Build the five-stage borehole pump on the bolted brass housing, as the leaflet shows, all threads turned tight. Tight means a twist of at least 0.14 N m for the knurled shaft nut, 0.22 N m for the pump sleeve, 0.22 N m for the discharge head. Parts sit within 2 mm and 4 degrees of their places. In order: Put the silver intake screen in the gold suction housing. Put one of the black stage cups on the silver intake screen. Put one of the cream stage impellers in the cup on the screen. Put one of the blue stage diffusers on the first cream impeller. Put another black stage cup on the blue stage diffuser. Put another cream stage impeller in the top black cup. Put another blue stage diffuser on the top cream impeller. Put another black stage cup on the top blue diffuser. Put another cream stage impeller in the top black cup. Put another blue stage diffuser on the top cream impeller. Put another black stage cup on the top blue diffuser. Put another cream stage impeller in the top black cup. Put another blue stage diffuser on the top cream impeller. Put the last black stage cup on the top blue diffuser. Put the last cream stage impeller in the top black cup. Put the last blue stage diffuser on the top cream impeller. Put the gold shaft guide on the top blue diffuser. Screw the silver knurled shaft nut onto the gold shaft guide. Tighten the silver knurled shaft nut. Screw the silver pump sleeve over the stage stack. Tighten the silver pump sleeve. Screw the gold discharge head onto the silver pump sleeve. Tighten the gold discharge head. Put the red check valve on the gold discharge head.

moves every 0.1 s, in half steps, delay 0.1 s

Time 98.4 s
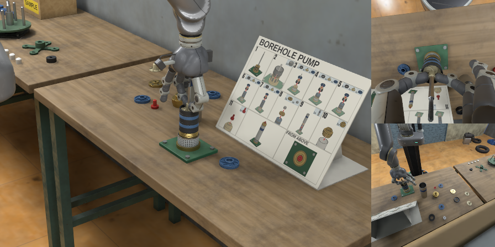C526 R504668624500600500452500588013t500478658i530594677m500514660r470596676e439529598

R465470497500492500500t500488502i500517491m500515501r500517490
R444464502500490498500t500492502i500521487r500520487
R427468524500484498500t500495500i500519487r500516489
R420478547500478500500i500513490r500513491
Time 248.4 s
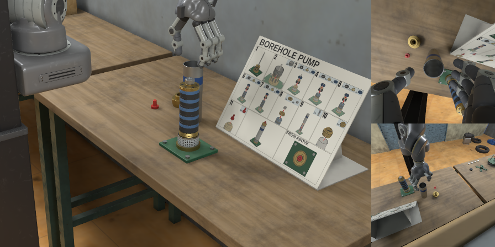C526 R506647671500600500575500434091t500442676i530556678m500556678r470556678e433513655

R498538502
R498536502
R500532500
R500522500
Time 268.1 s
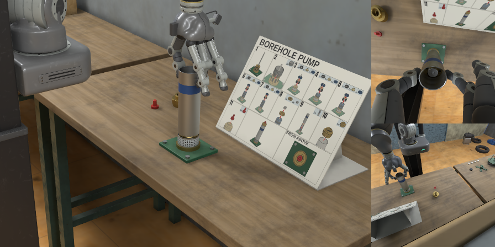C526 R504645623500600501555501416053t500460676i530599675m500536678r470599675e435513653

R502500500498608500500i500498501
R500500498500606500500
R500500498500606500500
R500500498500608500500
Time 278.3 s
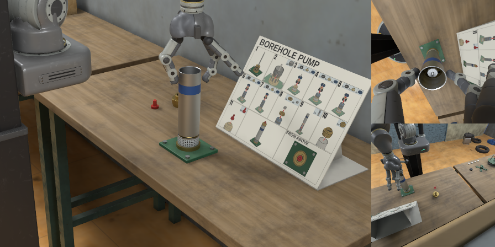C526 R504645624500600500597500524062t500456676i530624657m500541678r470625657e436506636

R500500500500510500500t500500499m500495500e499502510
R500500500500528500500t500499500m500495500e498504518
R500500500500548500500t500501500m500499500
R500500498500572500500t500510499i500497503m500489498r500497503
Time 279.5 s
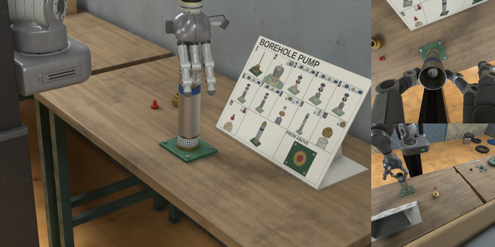C526 R504646623500600500512500401053t500460676i530608669m500536678r470609669e434519663

R502500498500602500500i500492504r500492505
R500500498500604500500
R500500498500604500500i500494503
R500500498500602500500i500494503
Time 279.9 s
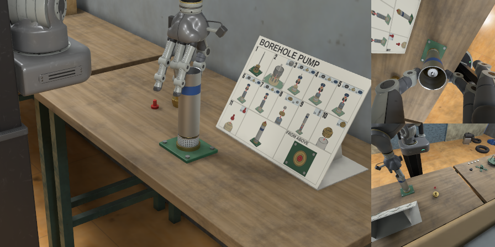C526 R504646624500600500437500422053t500460676i530600674m500536678r470600674e435533679

R500500498500604502500
R500500498500604502500
R500500498500600500500
R500500498500580500500
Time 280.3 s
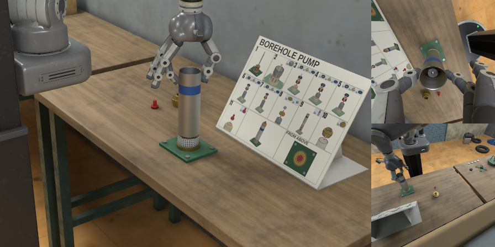C526 R504646624500600500400500491053t500460676i530595676m500536678r470600675e436550691

R499500496500558500500
R499500496500530500500
R499500496500508500500
hold
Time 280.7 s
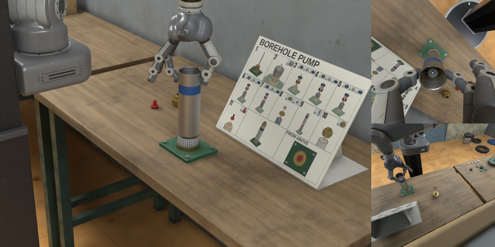C526 R504646624501600500404501527053t500460676i530595676m500536678r470600675e437560695

hold
Rt500510498m500484496
R499500496500496502500t500499500m500499500
R498500498500492502500t500498500m500501500
R498500498500486500500t500497500m500502500
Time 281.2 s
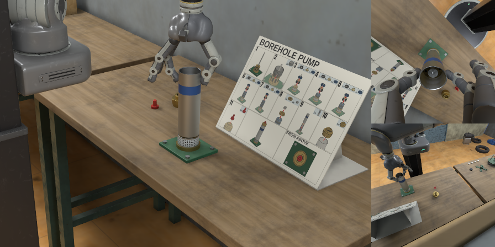C526 R504646624500600500403500526055t500459676i530595676m500538678r470600675e438559695

R498500498500470500500t500497500m500503500
R500500498500452500500t500496500i500508496m500505500r500507496
R500500498500426500500t500496500i500517491m500504500r500514491
R500500500500404500500t500498500i500517490r500514491
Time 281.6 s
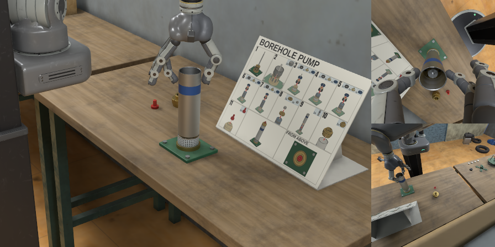C526 R504646623500600500400500497063t500456676i530599675m500542678r470603673e437554693

R500500500500396500500i500516489r500513491
R500500498500396500500i500513490r500513490
R500500498500396500500i500511491r500510492
R500498500500396498500i500507494
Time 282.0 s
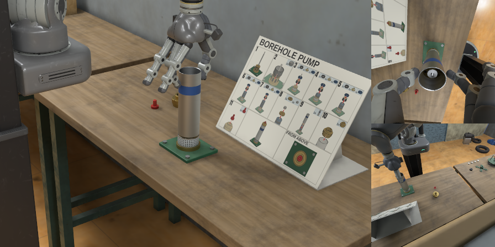C526 R504646623500600500433500426065t500454676i530619662m500543678r470620661e436538683

R500498500500396498500i500504497r500503497
R500500500500396500500i500502498
R502500500500396500500
R502498500500396500500r500503497
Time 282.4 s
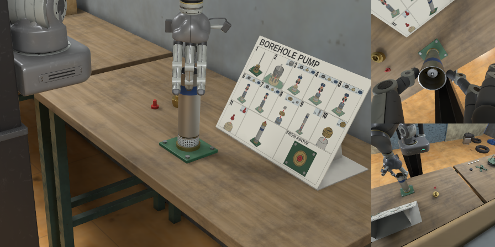C526 R504646623500600500508501400065t500454676i530624658m500543678r470622659e435523669

R500498500500396500500i500504496
R500500500500396500500i500505496
R500500500500398500500
R500500502500398500500i500504496e500474443
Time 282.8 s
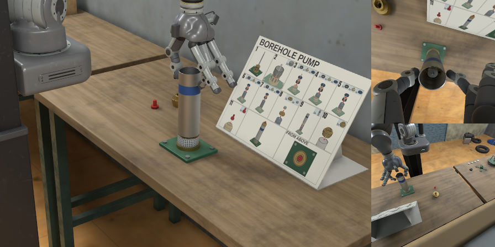C526 R504646623500600500578500437065t500454676i530623659m500543678r470622660e435512652

R500498502500396500500i500501499
R500498500500396500500
R500500500500396500500
R500500500500396500500e503490465
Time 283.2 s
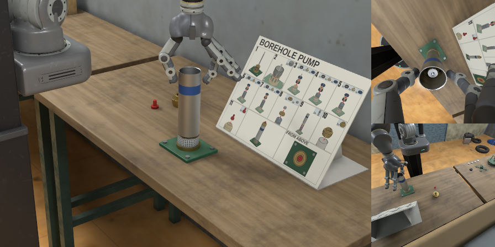C526 R504646623500600500599500513065t500454676i530625657m500543678r470622659e436507639

R500500500500396500500
R500500500500400500500
R498500500500420500500
R498500500500442500500
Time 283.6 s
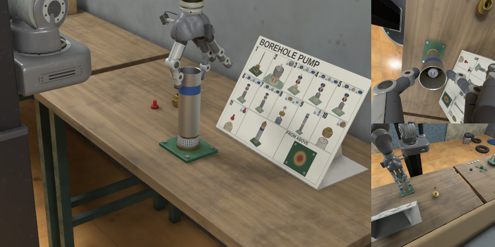C526 R504646624500600500561500579065t500454676i530625657m500543678r470622659e437505631

R500500500500470500500
R500500500500492500500
hold
R500500500
Rt500504500m500496500r500503497
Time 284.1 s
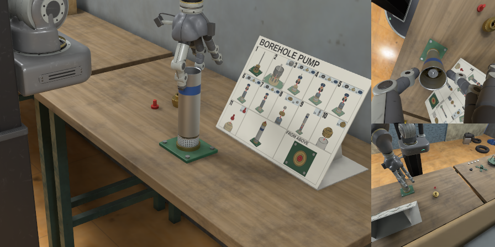C526 R504646624500600500544500590065t500454676i530625657m500543678r470622659e436504629

R500500500500504500500t500505500m500495500
R500500500500506500500t500505500m500495500
R500500500500506500500t500505500m500495500r500503497
R500500500500510500500t500505500m500499500
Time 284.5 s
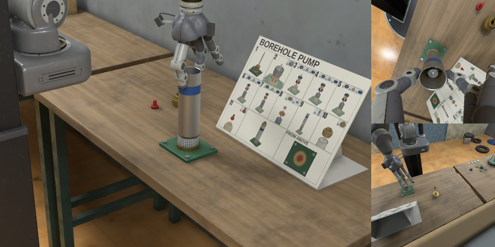C526 R504646624500600500547500588058t500458676i530625657m500539678r470621660e437505629

R500500500500526500500t500504499m500494499r500503497
R500500500500546500500t500511498i500496504m500482496r500500499
R500500502500572500500t500517496i500493506m500471492r500497503e498506527
R500500500500592500500t500519495i500493506m500470491r500494505
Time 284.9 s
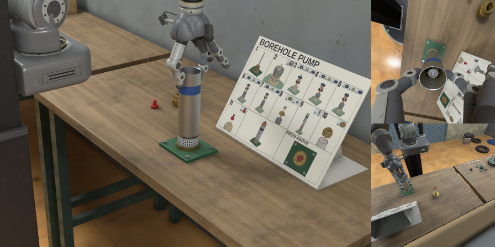C526 R504646624500600500569500572054t500460676i530623659m500537678r470619662e437505630

R500500500500600500500t500521495i500492506m500469491r500494505
R500500500500602500500i500492506r500493505
R500500500500602500500i500492506r500494504e496514545
R500500500500602500500i500492505r500496503
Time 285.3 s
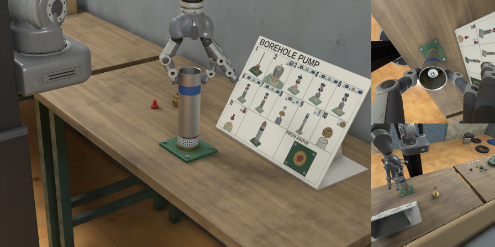C526 R504646624500600500600500503053t500460676i530613666m500536678r470611668e436507638

R500500500500602500500i500492505r500495503
R500500498500600500500e496524561
R502500498500600500500i500493504r500498501
R502500500500602500500r500497501
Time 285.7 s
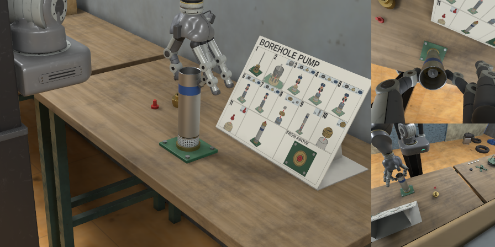C526 R504646623500600500573500431053t500460676i530605672m500536678r470605672e435511650

R500500498500602500500r500497502
R500500498500600500500i500497501r500496502
R500500498500600500500r500495502
R500500498500602500500i500497501r500498501
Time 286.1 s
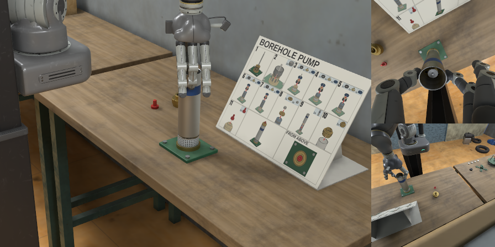C526 R504646624500600500502500400053t500460676i530599675m500536678r470602673e435520665

R500500498500602500500i500496502r500497501e504570572
R500500498500602500500r500496502
R500500498500600502500
R500500498500600502500
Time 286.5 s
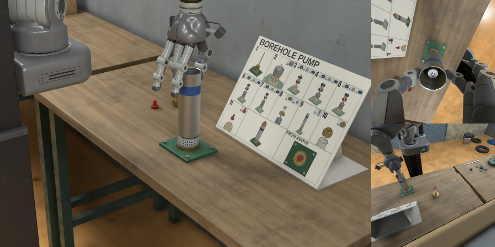C526 R504646624501600500430500428053t500460676i530595676m500536678r470597675e435535681

R500500498500602500500
R500500498500598500500
R500500498500580500500
R500500498500558500500
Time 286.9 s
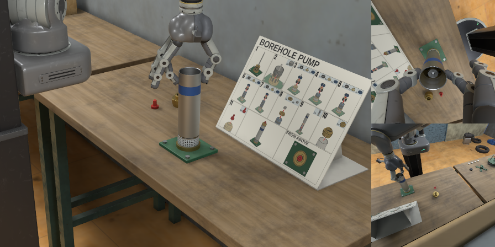C526 R504646624500600500400500495053t500461676i530595677m500537678r470596676e437551691

R500500498500532500500
hold
hold
R498500498502502500500t500515496m500476493r500499500
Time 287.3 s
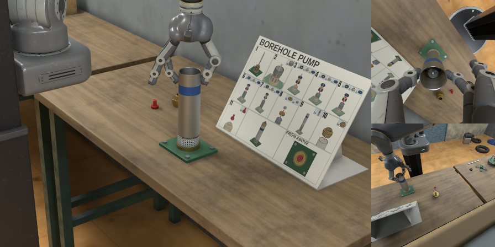C526 R504646624500600499401500513053t500461676i530595677m500537678r470596676e437557694

R498500498502500500500t500505499m500492498
R500500498500498500500t500499500m500501500r500501500
R500498498498494500500t500498500m500502500r500501500
R498498500500490500500t500497500m500503500
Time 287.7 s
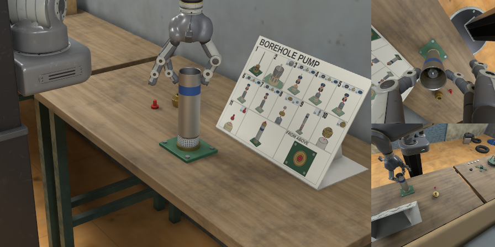C526 R504646624500600500400500510056t500459676i530595677m500539678r470596676e437556693

R500500500500484500500t500496500m500504500
R500500500500476500500t500488500i500515492m500511500r500514492
R500498500500470500500t500488500i500522487m500511500r500520487
R500496500500466500500t500491500i500522486r500520487
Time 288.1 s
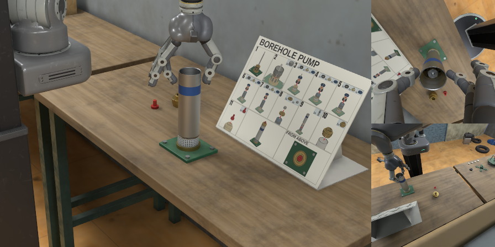C526 R504646624500600500400500494070t500452676i530602673m500546678r470603673e437553692

R500498500500464500500t500496500i500514490r500516489
R500498500500464500500i500510492r500510492
R500498498500466500500r500506495
R500498498500466500500i500504496
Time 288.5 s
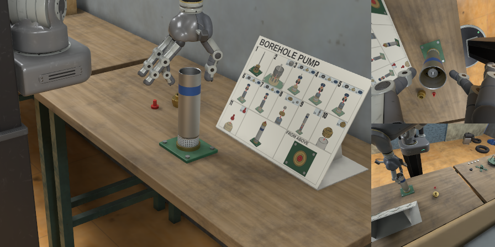C526 R504645624500600500406500467081t500446676i530621660m500551678r470622660e436547689

R500498500500468500500i500502498r500502498
R500498500500474500500
R500498500500478500500r500501499
R500490500500478500500
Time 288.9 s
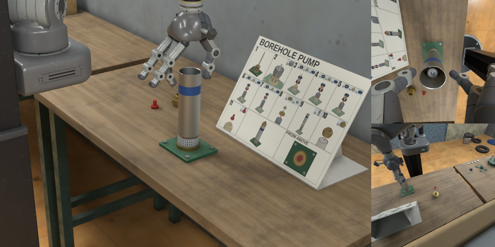C526 R504645623500600500415500447081t500446676i530624657m500551678r470624657e435541686

R500480500500476500500
R500470500500478500500
R500468500500482500500
R500472500500486500500
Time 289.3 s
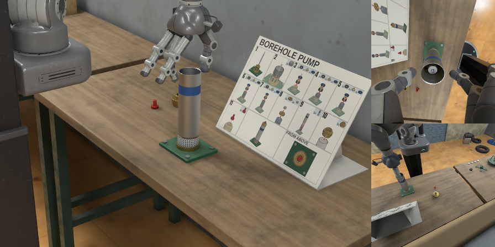C526 R504640623500600500426500433082t500446676i530624657m500551678r470625657e433536682

R500480500500490500500
R500488498
hold
hold
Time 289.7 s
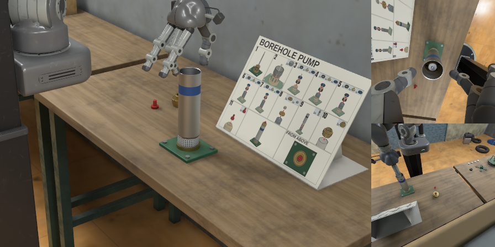C526 R504636623500600500430500428082t500446676i530624657m500551678r470625657e431532680

hold
R501490508500496500500
R502476518500490500500
R501466540500480500500
R501464563500472502500
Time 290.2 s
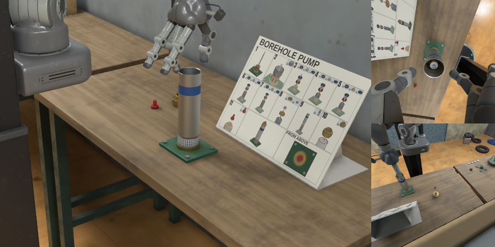C526 R504634625500600500433500426082t500446676i530624657m500551678r470625657e428531679

R499470579500468502500
R496480587500466500500
R492494590500464500500
R490506590502462502500
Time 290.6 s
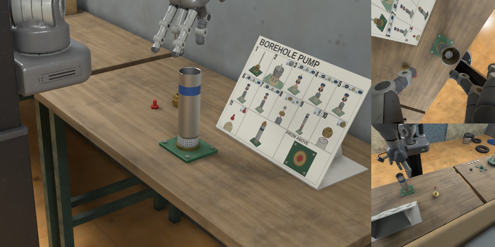C526 R504627642500600500452500412082t500446676i530624657m500551678r470625657e417529679

R492522588502462502500
R489538584502464500500
R489552584500464500500
R491562582500462500500
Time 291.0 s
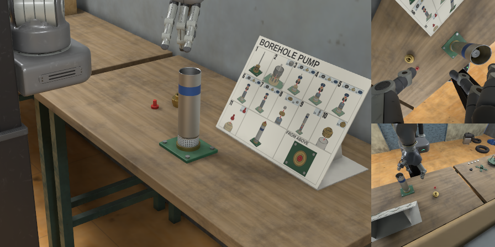C526 R501632661499600500480500402082t500446676i530624657m500551678r470625657e411530680

R494572575502464500500
R495578569502464500500
R497582563502464500500
R498582559502464500500
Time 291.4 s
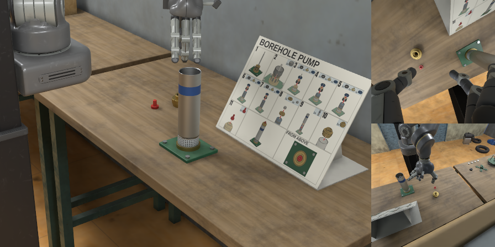C526 R500648678499600499509499400082t500446676i530624657m500551678r470625657e412536686

R499580553502464498500
R498580547502464498500
R500576540502464498500e517538524
R501574536502464498500e519538522
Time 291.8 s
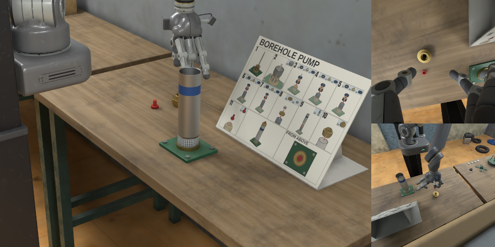C526 R499666691499600499536499407082t500446676i530624657m500551678r470625657e416544691

R500564528502468498500e518530516
R498554518504472497500e516524510
R499540508502480500500
R499526504502490500500
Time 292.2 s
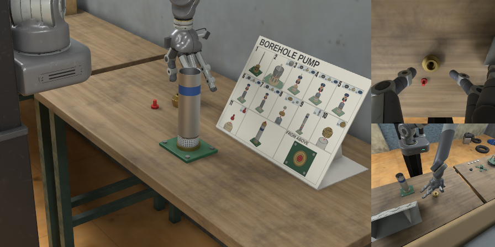C526 R499681698500600500559500419082t500446676i530624657m500551678r470625657e420552695

R500512502502496500500
hold
hold
hold
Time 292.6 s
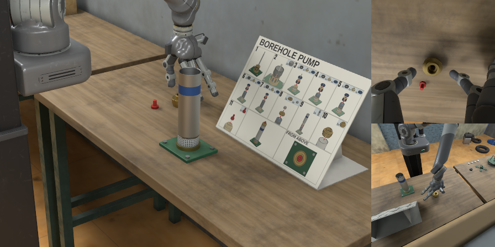C526 R498684698500600500563500422082t500446676i530624657m500551678r470625657e422553696

hold
R500506500
R498516500
R498526500
R500532500500500498500
